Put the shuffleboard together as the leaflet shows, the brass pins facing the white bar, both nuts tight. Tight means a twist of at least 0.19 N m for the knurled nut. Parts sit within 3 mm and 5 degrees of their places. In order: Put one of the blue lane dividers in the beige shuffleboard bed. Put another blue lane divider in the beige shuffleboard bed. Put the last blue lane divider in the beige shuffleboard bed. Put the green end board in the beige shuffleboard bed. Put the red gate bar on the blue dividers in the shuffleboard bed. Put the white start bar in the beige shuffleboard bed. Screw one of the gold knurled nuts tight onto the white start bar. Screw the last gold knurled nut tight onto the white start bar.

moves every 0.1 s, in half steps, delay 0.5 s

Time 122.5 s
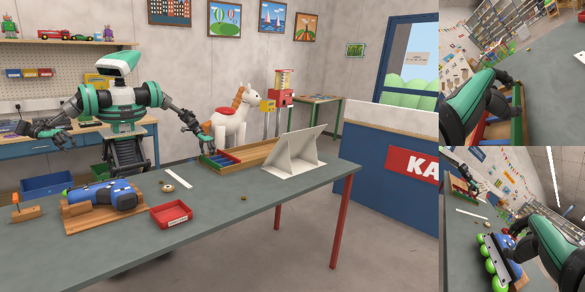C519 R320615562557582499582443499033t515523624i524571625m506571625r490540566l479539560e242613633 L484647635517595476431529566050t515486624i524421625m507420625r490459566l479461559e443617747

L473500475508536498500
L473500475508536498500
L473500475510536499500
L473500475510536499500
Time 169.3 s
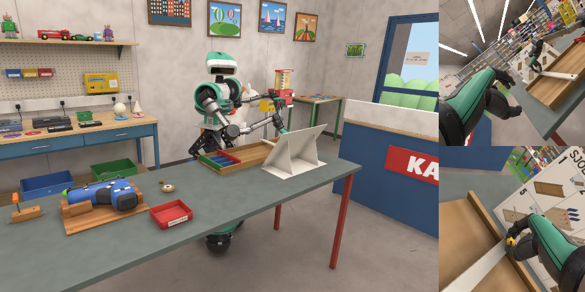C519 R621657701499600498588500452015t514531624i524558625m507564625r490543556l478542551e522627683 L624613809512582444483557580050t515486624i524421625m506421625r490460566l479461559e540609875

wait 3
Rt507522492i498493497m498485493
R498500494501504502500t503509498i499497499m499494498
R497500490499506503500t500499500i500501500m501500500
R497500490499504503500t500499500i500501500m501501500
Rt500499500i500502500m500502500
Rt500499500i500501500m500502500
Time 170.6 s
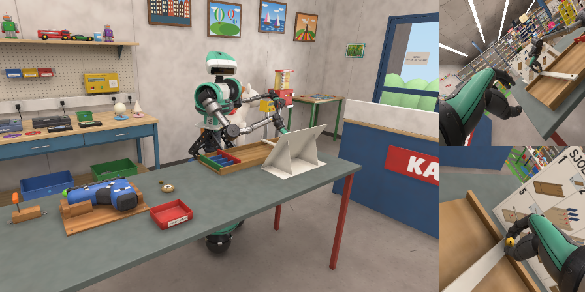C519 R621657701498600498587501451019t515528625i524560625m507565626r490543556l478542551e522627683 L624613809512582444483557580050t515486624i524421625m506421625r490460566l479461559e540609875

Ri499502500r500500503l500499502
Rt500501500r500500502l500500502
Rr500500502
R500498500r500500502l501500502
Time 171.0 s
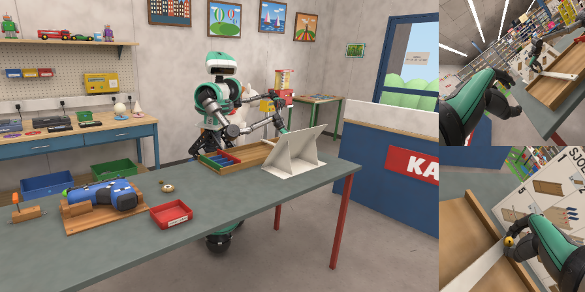C519 R621657700498600498587501451029t515524625i524566625m507570626r490542557l478542552e522627683 L624613808512582444483557580050t515486624i524421625m506421625r490460566l479461559e540609875

Rr500500502
Rr500500502l500500502
R500498500r500500502l500500502
hold
hold
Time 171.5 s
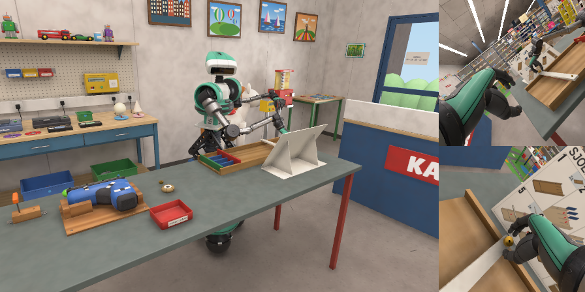C519 R620657700498600498587501451040t515519625i523574625m506574626r490541563l478540557e522627683 L624613809512582444483557580050t515486624i524421625m506421625r490460566l479461559e540609875

R501500502t500503500i500498500m500497500
R501500504503500501500t500506500i500496500m500494500
Ri500496500
Rt500505499i500496500m500494499
Rt500505499i500496500m500494499
Rt500504500i500496500m500494500
Ri500496500m500495500
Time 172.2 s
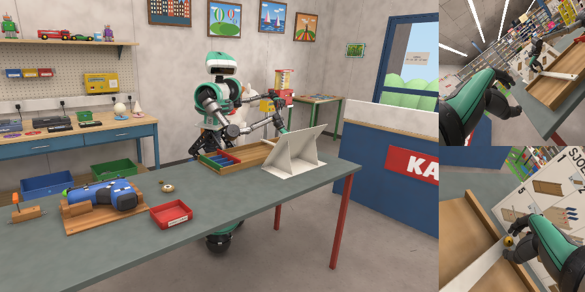C519 R620656700498600498587501451039t515520625i523574625m506574626r490541566l478539560e522627683 L624613809512582444483557580050t515486624i524421625m506421625r490460566l479461559e540609875

Rt500499500i500496500m500501500
Rt500498500i500496500m500501499
R500500500500504500500i500496500
R500500500500520500500i500495500
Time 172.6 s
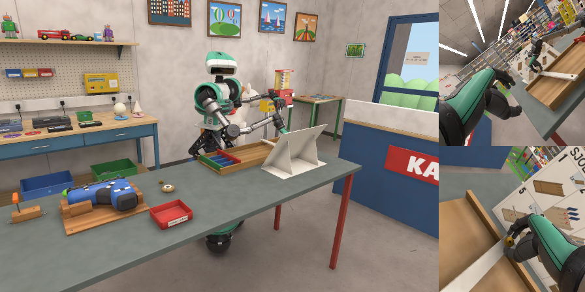C519 R621656701497600499587502451026t515527624i523569625m506566625r490541566l478539560e523627683 L624613809512582444483557580050t515486624i524421625m506421625r490460566l479461559e540609875

R498500501500536500500t501510498i500496499m500496499r500500499l501500499
R498500501498544501500t502521494i499492497m500491497r500500497l501500497
R498500501498544501500t503528490i498488495m499487495
R500498500498528501500t503522492i498489496m499490496r500500497
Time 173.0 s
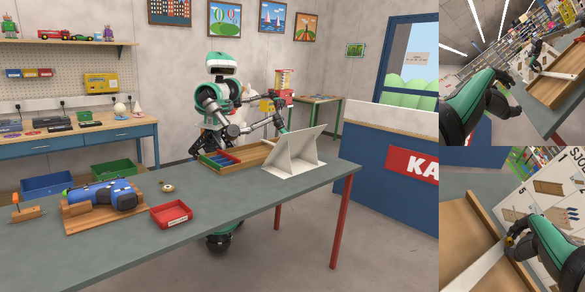C519 R621656701497600499587502451022t515527624i523564625m506565625r490541566l478539560e523627683 L624613808512582444483557580050t515486624i524421625m506421625r490460566l479461559e540609875

Rt504516495i498492497m499492497r500500497l500500498
Rt506519494i498491497m500490496l501500498
Rt506522492i498489496m500489495r500500497l501501498
R499498498500502500500t506525491i498488496m500488495r500501497l500501498
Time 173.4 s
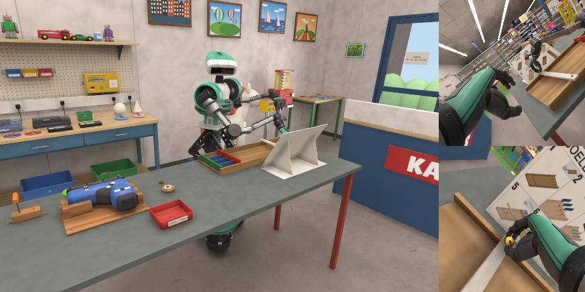C519 R621657701497600499574501433019t514529624i524563625m506563625r490541565l479539559e525627688 L624613809512582444483557580050t515486624i524421625m506421625r490460566l479461559e540609875

R499500496500516500500t506525491l500500498
R497500497500532500500t506526490i497487495m499486494r500501497l500500498
R497500497500550500500t507526490l500501498e527484531
R497500499498564501500e541466529
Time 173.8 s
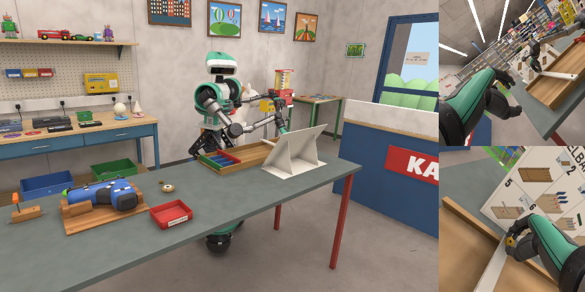C519 R621656701497600499565501424017t513530624i524562625m506563625r490541561l479540555e527626691 L624613809512582444483557580050t515486624i524420625m506421625r490460566l479461559e540609875

R495500497498570501500e547452522
R493500498498566501500i499490497m499484494r500501499l500501499e547448520
R491500497499544503500
Ri498492497m499482492
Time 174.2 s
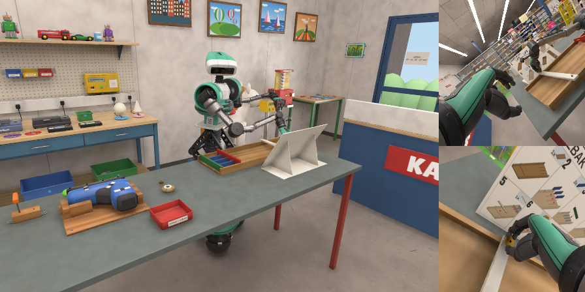C519 R621656701498600499556501417017t513530624i524561625m507563625r490541558l479540553e529626693 L624613809512582444483557580050t515486624i524421625m506421625r490460566l479461559e539609875

hold
hold
R497498499500500500500t509525490i497489496r499501500
hold
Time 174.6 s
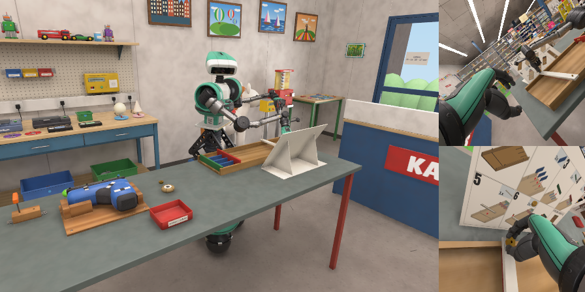C519 R622656701498600499509499400015t512531623i524558624m506565625r490542556l478542551e538617699 L624613809512582444483557580050t515486624i524421625m506421625r490460566l479461559e540609875

hold
hold
R498498501500500500500
hold
hold
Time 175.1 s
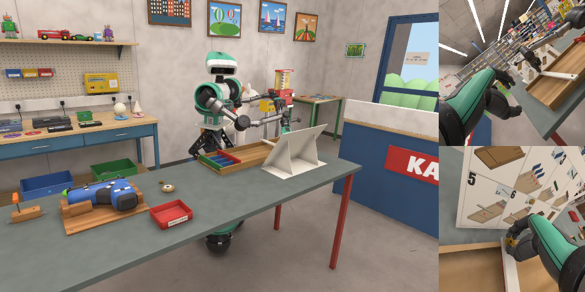C519 R621656701498600499506499400016t513531623i524560624m507564625r490543556l478542551e540615700 L624613809512582444483557580050t515486624i524421625m506421625r490460566l479461559e540609875

Rt510526490
R498498501500500500500
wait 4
R498498501500502500500t506515496i499494498m499490496
R496500499500504500500t501501500i500499500m500499500
R493500498500506500500t500499500i500501500m500501500e503496495
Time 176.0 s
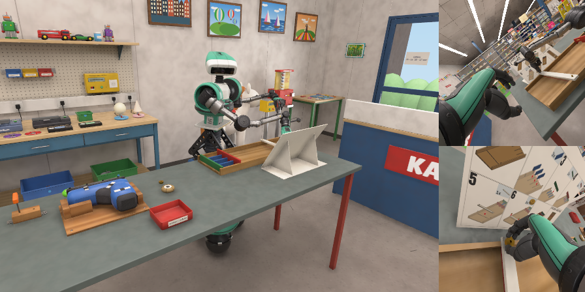C519 R621656701498600499507499400016t514531623i524560625m507564625r490543556l478542551e540615700 L624613808512582444483557580050t515486624i524421625m506421625r490460566l479461559e540609875

Rt500499500i499502500m500502500
R496500499501502502500t500498500i499502500m500502500
Rt500498500i499502500m500503500
Rt501492500i500508500m500507500r500499502l500499501
R500500500t501491500i499511500m500507500r500498506l501498505
Rr500499504l500498503
Rt501497500i500504500r501497504l501498505
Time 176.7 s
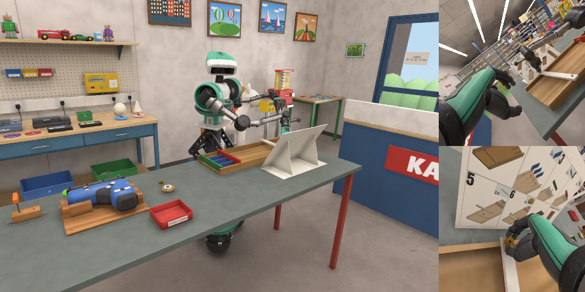C519 R621656701498600498505498400020t513529624i525563625m507565625r490543556l478542551e540615699 L624613809512582444483557580050t515486624i524421625m506421625r490460566l479461559e540609875

Rr501498504l500500503
hold
R500498500r500500502l500500502
R500496500r499501502l501499502
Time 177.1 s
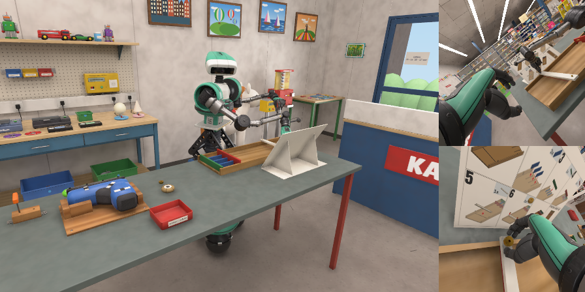C519 R620656701497600499504499400033t514523624i524570625m507572625r490542558l478541552e540614699 L624613809512582444483557580050t515486624i524421625m506421625r490460566l479461559e540609875

Re501496491
hold
Rr500500501
hold
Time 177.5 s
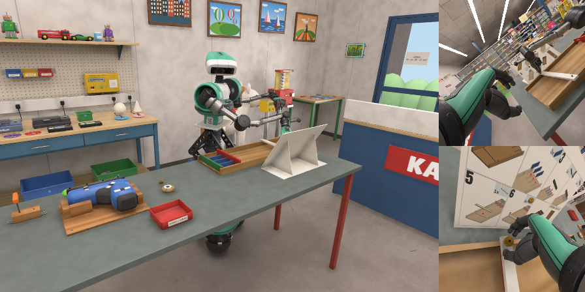C519 R620656701497600499504499400040t515519624i524575625m507574626r491539563l478540557e540614699 L624613809512582444483557580050t515486624i524421625m506421625r490460566l479461559e540609875

hold
Rt500501500m500498499
R501500497501494497500t501507500i499496500m500496499r500500499l500500499e497498484
R501500497501462497500t501502500i499499500m500498500r500501500l500500501e480508452
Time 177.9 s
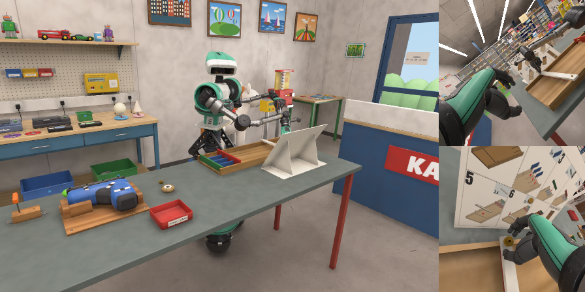C519 R620656701498600499504499400040t515519624i524575625m507574626r490540566l479539559e540614698 L624613809512582444483557580050t515486624i524421625m506421625r490460566l479461559e540609875

R499498498502430499500t501509499i499495499m500496499r500501498l500500499
R497500499502414499500t500498500i501500500m500502500r500500501l500500501
R498498501502410499500i501500500
R500498500502410499500t499495501m500503501
R500498500501418497500
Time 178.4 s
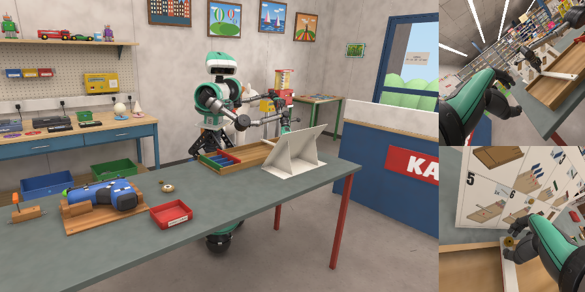C519 R621656700499600499510499400034t515523624i524573625m507571625r490540566l479539559e540614697 L624613809512582444483557580050t515486624i524421625m506421625r490460566l479461559e540609875

R500498500501448497500
hold
hold
R500500500500500500500
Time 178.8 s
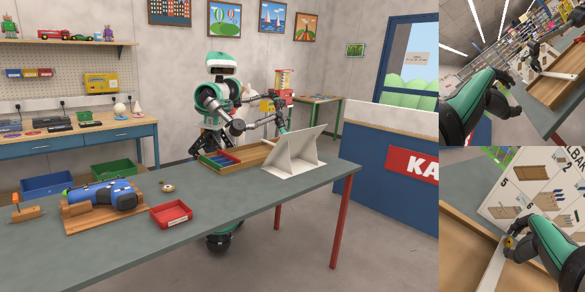C519 R621656700498600499567501426034t515523624i524572625m507572625r490540566l479539560e531618681 L624613808512582444483557580050t515486624i524421625m506421625r490460566l479461559e540609875

R500500500t500504500i500498500m500497500
R500502500t500505499i499499500m500498499r500500499
R499504503t501513497i499495499m500495498r500500497l500501498
Rt500504500i500496500m500496500r500501500l501500500
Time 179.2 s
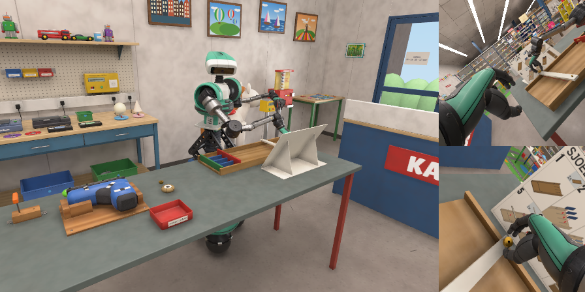C519 R621656700499600499587501450036t515521625i524572625m507573625r490540566l478539560e525618673 L624613808512582444483557580050t515486624i524421625m506421625r490460566l479461559e540609875

Rt500502501r500500501
Rt500494501i500498501m500497501
Ri500496500m500496500
Rt500496500i500496500m500495500
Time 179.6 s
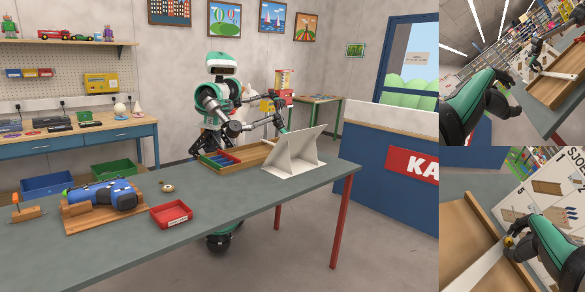C519 R621656700499600499587501450032t515524624i524571625m507571625r490540566l479539560e525618673 L624613809512582444483557580050t515486624i524421625m506421625r490460566l479461559e540609875

Ri500495500m500495500
Ri500495500m500501500
Rt500503500i500499500m500498500
Rt501513497i499495498m499494497r500500498l500500498
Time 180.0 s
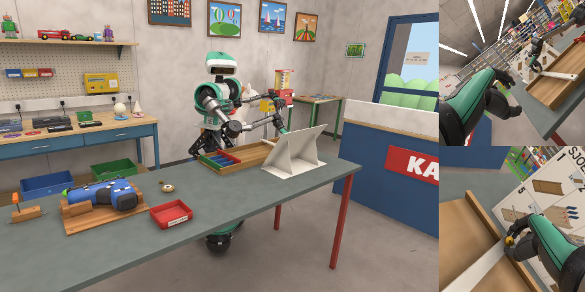C519 R620657701499600499587501450025t515526624i524567625m507566625r490540566l479539560e524619673 L624613809512582444483557580050t515486624i524421625m506421625r490460566l479461559e540609875

Rt502523493i498491496m499488495r500500497l500500497
Rt503526491i498487495m499486494r500500497
R500498500500504500500t502523492r500500497l501500497
R500498500500520500500t502524492i498487496m500486495r500500497
R500498500500536500500r500500497l501501497
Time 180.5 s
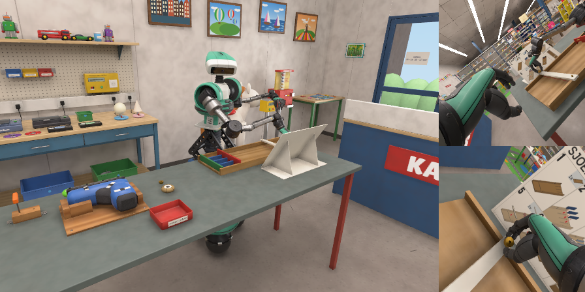C519 R621657700499600499587501450025t515524624i524562626m507564626r490540566l479539560e525618673 L624613808512582444483557580050t515486624i524421625m506421625r490460566l479461559e540609875

R500500500498544501500r500500497
R498500501498544501500t505524491m499486493r500500497l500500498
R497500499500528500500t507524491l500500498
R497500499
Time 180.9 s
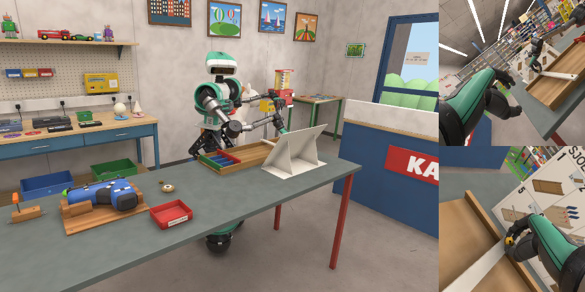C519 R621657701498600499586501450016t515530623i524561625m506562625r490540563l479539557e525619674 L624613808512582444483557580050t515486624i524421625m506421625r490460566l479461559e540609875

Rt510524491r500501498
Rt511524491l500501499
R497500499501504502500
R497500499501516502500t511524491r499501499
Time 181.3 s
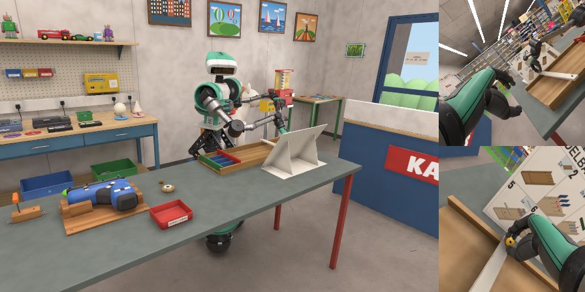C519 R621657701499600499570500429016t511530623i525560625m507563626r490540560l479540554e529619680 L624613809512582444483557580050t515486624i524421625m506421625r490460566l479461559e539609875

R495500497498530501500
R495500497498544501500t512524491i496487495r499502499l500501499
R498500501500550500500
R501500502500532500500
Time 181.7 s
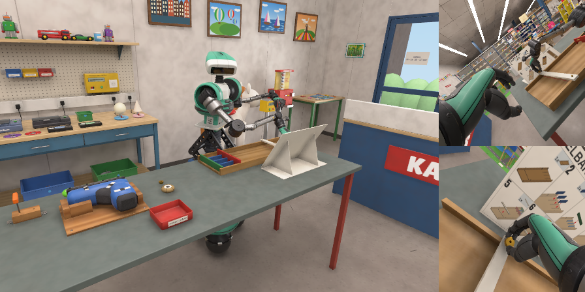C519 R621657701499600499565500424016t510531623i525560625m507563625r491540557l479540552e529619681 L624613809512582444483557580050t515486624i524421625m506421625r490460566l479461559e540609875

R501500502500512500500t513524491i497485494m499490496
Re506494498
hold
hold
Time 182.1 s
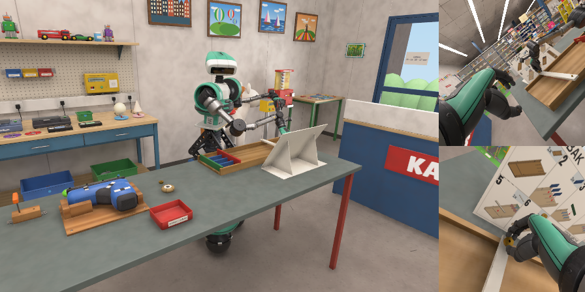C519 R620657700499600499548500412015t511531623i525561625m507561625r490541556l478541551e532619686 L624613808512582444483557580050t515486624i524421625m506421625r490460566l479461559e540609875

Rt512518494i497487496m500493497
Rt504506499i499496499m500498499
R503498501t500499500i500501500m500501500
Rt500499500i500501500m500501500
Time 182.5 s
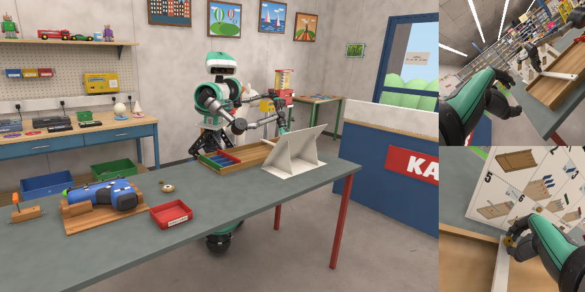C519 R620657700499600499535500406014t510531623i524562625m505559624r490542556l478542551e534618689 L624613808512582444483557580050t515486624i524421625m506421625r490460566l479461559e540609875

Rt501498500i500502500m500502500
Rt501498500i500502500m500502500
Rt502494500i500506500m500507500r500499501l500499501
Rt504489501i499510500m501513500r500497503
R500500500t504491501i499508500m501515500r500498506l501498505
Rt503495501m501508501l501499504
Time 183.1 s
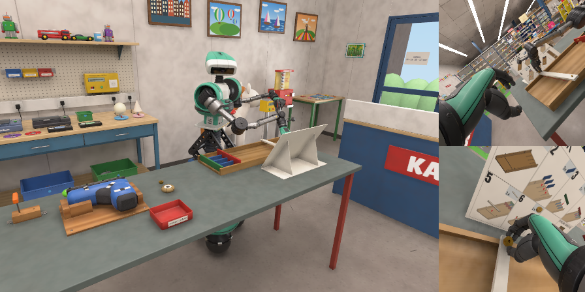C519 R620656700499600499535500406017t509530623i525563626m505560625r490542556l478542551e535617689 L624613808512582444483557580050t515486624i524421625m506421625r490460566l479461559e540609875

Rm500501501l501498504
Rr500500502l500500504
Rt501501500m500498500r500500502l500500504
R500498500r500500502
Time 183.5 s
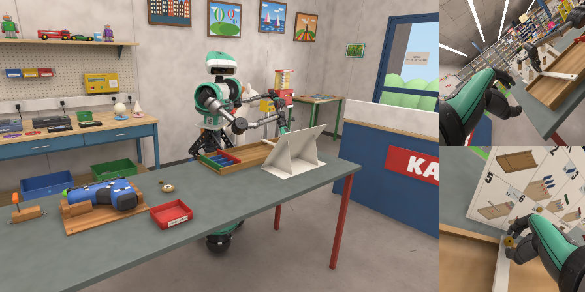C519 R620656700499600499534500406034t512522624i524572626m506570625r490540558l478541552e535617689 L624613809512582444483557580050t515486624i524421625m506421625r490460566l479461559e540609875

Rr500500502
Rr500500502
R500498500
hold
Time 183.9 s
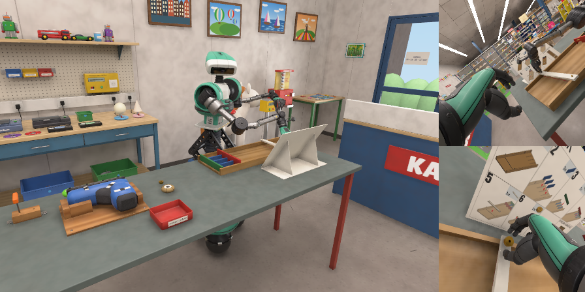C519 R620656700499600499534500406040t514519624i524574626m506575626r490540562l479539557e535617689 L624613809512582444483557580050t515486624i524421625m506421625r490460566l479461559e540609875

hold
Rt500502500i500496500m500497500
R502500499500494500500t500505500i500495500m500495500
R502500499500462500500
R499498498502426499500t500502500m500499500
R497498497502410499500t501510498i499494498m500495498r500500499l501500499
R497498499502414499500t500501500i500498500m500499500r500500501l501500500e457498432
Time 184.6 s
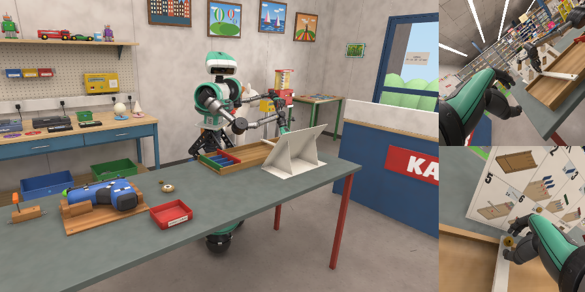C519 R620656700499600499534500406039t515520624i524574626m506574625r490540566l478539560e535617689 L624613809512582444483557580050t515486624i524421625m506421625r490460566l479461559e540609875

R500498500502446499500t501507499i499496499m500495499r500500499l500500499
R500498500499480498500t500496501i500503501m500502501r500500501l500500501
hold
Rt500497501i501499501m500499501
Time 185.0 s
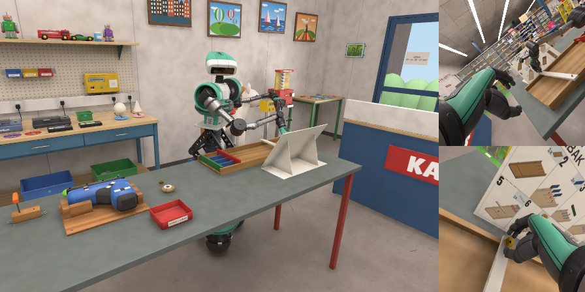C519 R621656701498600499552500415031t515524624i524569626m506570625r490540566l478539560e531619683 L624613809512582444483557580050t515486624i524421625m506421625r490460566l479461559e540609875

Ri500495500m500495500
Ri500494500
Ri500494500m500495500
Ri500499500m500498500
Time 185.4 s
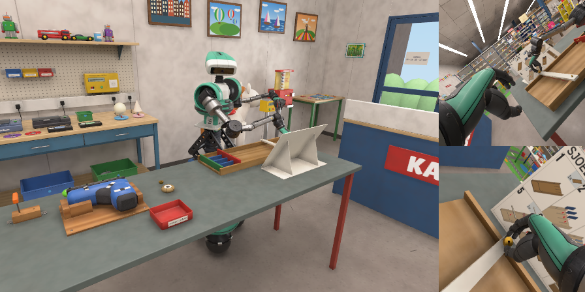C519 R620656700498600499587501450023t515528624i523566625m506566625r490540565l479539559e525618673 L624613808512582444483557580050t515486624i524421625m506421625r490460566l479461559e540609875

Rt500508498i499496498m500497498r500500499l500500499
Rt501518495i498492497m500493497r500500497l500500497
Rt502527491i498487495m500489494l501500497
R500498500500504500500t503526490i498486495m499488494r500500497
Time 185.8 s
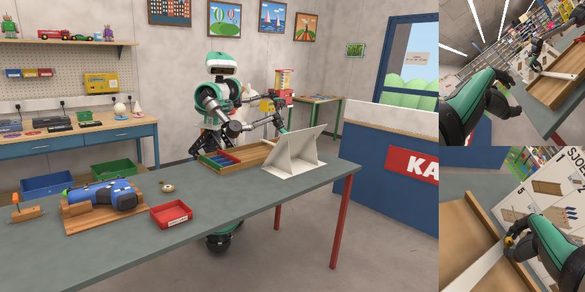C519 R620656700499600499587501450024t515525625i524564626m506564625r490540566l479539560e525618673 L624613808512582444483557580050t515486624i524420625m506421625r490460566l479461559e540609875

R500498500500520500500t503525491i498486495m499487495r500500497l501501497
R500500500500536500500
R499500498501544502500i497486495r500500497
R499502498501544502500m500488494r500501497l500500498
R499502498500528500500
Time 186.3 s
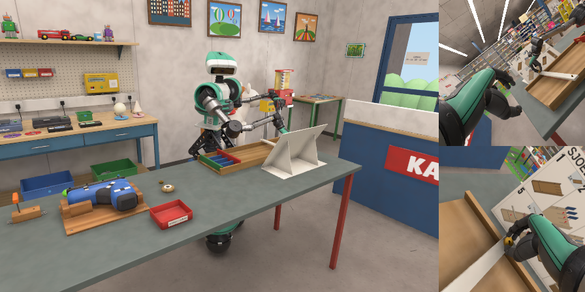C519 R621656700499600499587501450018t515529624i523562625m506562625r490540564l478539558e525618673 L624613809512582444483557580050t515486624i524421625m506421625r490460566l479461559e540609875

hold
Rt505521492i499490497m500488495r500501498l500501498
hold
R498508501499502503500
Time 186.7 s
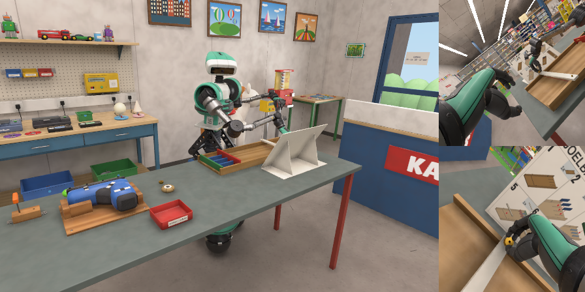C519 R621656701498600500573501432015t512532623i524561625m505561625r490540561l479540555e528619678 L624613809512582444483557580050t515486624i524421625m506421625r490460566l479461559e540609875

R496508501499516503500r500501499l500501499
R496510499501532502500
R496510499501548502500
R496510499501562502500r499501499
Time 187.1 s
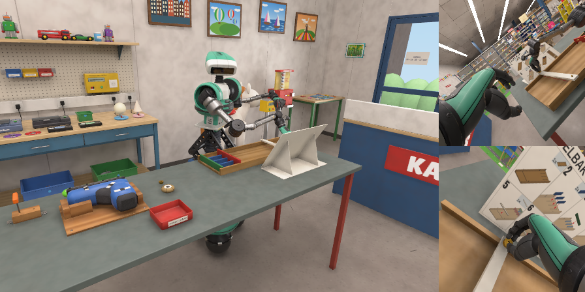C519 R621655700499600500564500423007t512536622i523557624m506560624r490541558l479540553e530619681 L624613809512582444483557580050t515486624i524421625m506421625r490460566l479461559e540609875

R496510499501570504500e540476556
R494510502499566504500e541464548
R492510502499542503500e526474527
hold
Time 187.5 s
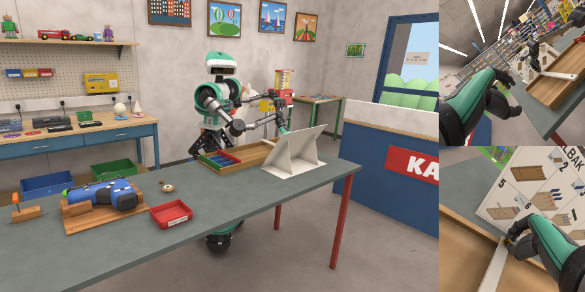C519 R621655700499600499558500418007t512536622i524556624m506560625r490542557l478542552e531619684 L624613809512582444483557580050t515486624i524421625m506421625r490460566l479461559e540609875

R492512501503504503500
hold
hold
R500498500500500500500
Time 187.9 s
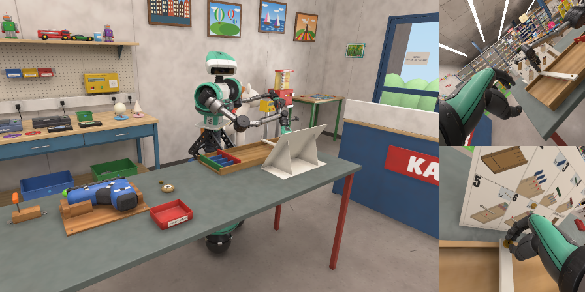C519 R621655700499600499516500401006t506537622i524554623m506560624r490543556l478542551e540613694 L624613809512582444483557580050t515486624i524421625m506421625r490460566l479461559e540609875

hold
R498500501
hold
R500500500500500500500
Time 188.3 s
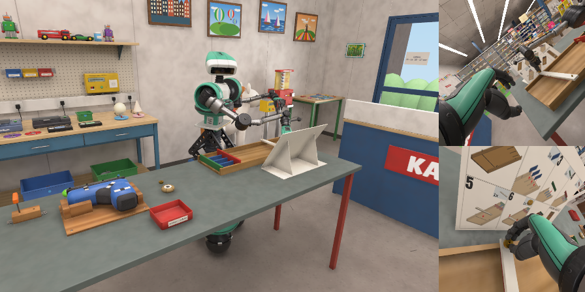C519 R621655700499600499504499400005t505537622i524554623m506561625r489543556l478542551e541612696 L624613809512582444483557580050t515486624i524421625m506421625r490460566l479461559e540609875

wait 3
Rt511519493
R498502501t511515495i498496498m500490495r500500501
R494508500503502501500t510501500i500506501m500500498r500500503l501498503
R492510501503504503500t508487503i500516502m500510500r501498508l501498506e501498496
Rt507482503i500516502m500512501r500498505l501498507
Rt506479502i500519501m500512501r500499503l500499505
Rt505477502i500510500m500506500r500500502l500499503
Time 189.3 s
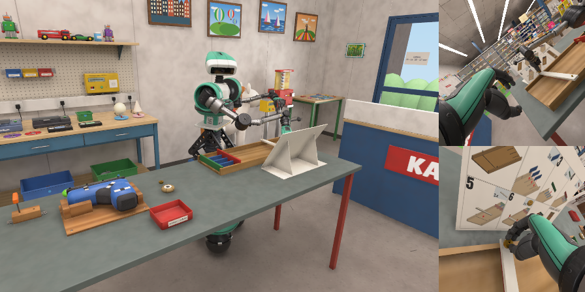C519 R621655700500600499505499400005t506537622i524554624m506561625r489543556l478542551e541612696 L624613809512582444483557580050t515486624i524421625m506421625r490460566l479461559e540609875

Rt505476502i500504500m500502500r500500502
Rt501493501i500499500r500500502
Rt499503500r500500502
Rt498507500
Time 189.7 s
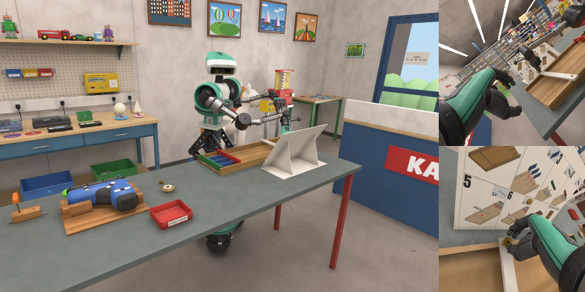C519 R620655700499600500503500400020t513534622i524569625m506571625r490541562l479540557e541611695 L623613809512582444483557580050t515486624i524421625m506421625r490460566l479461559e540609875

R499496498e502494493
Rt499503500
hold
hold
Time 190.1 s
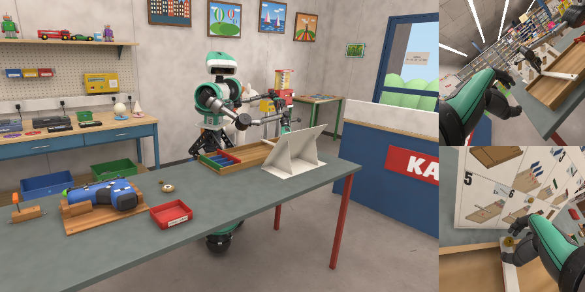C519 R620656700498600500503500400047t517512624i524575625m506575625r490541564l478539559e541612695 L624613809512582444483557580050t515486624i524421625m506421625r490460566l479461559e540609875

hold
Rm500499500
R501502502t500502500i500499500
R501502502500494500500t500510499i499495500m500495499r500500499l500500499e499494490
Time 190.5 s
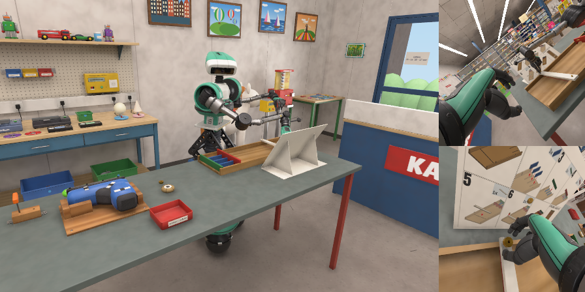C519 R620656700498600500503500400040t515519624i524574625m506574625r490541566l478539560e541611694 L624613808512582444483557580050t515486624i524421625m506421625r490460566l479461559e540609875

R502500499499462498500t500502500i500499500m500499500r500500501l501500500e485500454
R501498497499428498500t500509499i499495500m500495499r500500499l501500499
R497500499500412500500t500496500i500501500m500501500r500500501l500500501
R496500499502410499500
R498498501502410499500t500495501
R500498500502416499500
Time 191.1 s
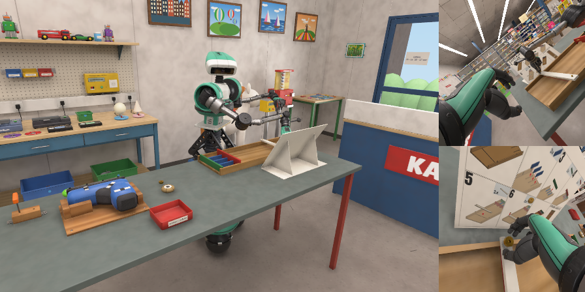C519 R621656700498600500505500400036t515522624i524573625m506573625r490541565l478539559e541610693 L624613809512582444483557580050t515486624i524421625m506421625r490460566l479461559e540609875

R500498500502448499500
hold
R500500500500496500500
hold
